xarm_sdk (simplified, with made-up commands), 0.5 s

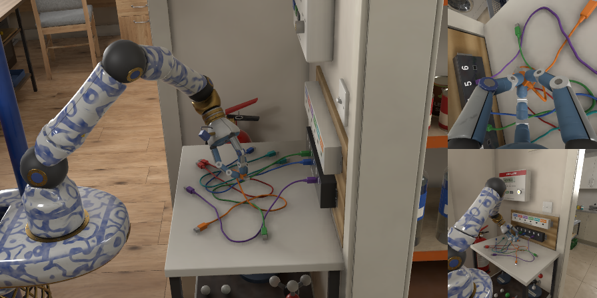R 533 119 968, 40 -54 -74, -45 58 -68, 7, tips 0 -6 145, 12 6 146, -13 6 146. Base. Camera 553 -1216 1763, -4 88 -48, 100 1 -6
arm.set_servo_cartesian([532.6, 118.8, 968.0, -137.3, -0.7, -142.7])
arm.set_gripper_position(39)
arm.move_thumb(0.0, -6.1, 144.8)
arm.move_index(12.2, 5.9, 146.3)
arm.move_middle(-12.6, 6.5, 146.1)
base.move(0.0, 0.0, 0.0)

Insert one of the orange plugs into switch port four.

arm.set_servo_cartesian([594.2, 136.3, 976.5, -135.9, -0.5, -113.0])
arm.set_gripper_position(0)
arm.move_thumb(-1.0, -6.0, 144.7)
arm.move_index(-1.8, 3.9, 139.3)
arm.move_middle(1.2, 4.0, 139.1)
base.move(0.1, 0.0, 0.0)
